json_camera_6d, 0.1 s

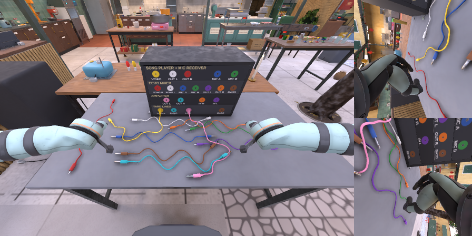R 330 74 506, 53 55 65, -4 -74 67, 13, tips 15 21 90, 14 58 91, 5 37 62. L -334 76 504, -53 55 64, -3 74 -67, 14, tips 14 -21 90, 14 -58 91, 5 -36 63. Base. Head 0 35. Camera 527, 0 -71 -71
{"right": {"position": [0.330, 0.074, 0.506], "rotation": [-0.849, 0.380, 0.368, -0.043, -0.744, 0.667], "gripper": 0.013, "thumb": [0.015, 0.021, 0.090], "index": [0.014, 0.058, 0.091], "middle": [0.005, 0.037, 0.062]}, "left": {"position": [-0.334, 0.076, 0.504], "rotation": [0.846, 0.378, 0.376, -0.034, 0.742, -0.670], "gripper": 0.014, "thumb": [0.014, -0.021, 0.090], "index": [0.014, -0.058, 0.091], "middle": [0.005, -0.036, 0.063]}, "base": [0.000, 0.000, 0.000], "head": [0.000, 0.609]}

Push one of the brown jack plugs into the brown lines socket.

{"right": {"position": [0.324, 0.074, 0.507], "rotation": [-0.847, 0.406, 0.342, -0.087, -0.741, 0.666], "gripper": 0.013, "thumb": [0.014, 0.021, 0.090], "index": [0.014, 0.058, 0.091], "middle": [0.005, 0.037, 0.062]}, "left": {"position": [-0.335, 0.075, 0.505], "rotation": [0.846, 0.378, 0.376, -0.034, 0.742, -0.669], "gripper": 0.013, "thumb": [0.014, -0.022, 0.090], "index": [0.014, -0.058, 0.092], "middle": [0.005, -0.036, 0.062]}, "base": [0.000, 0.000, 0.000], "head": [-0.002, 0.608]}
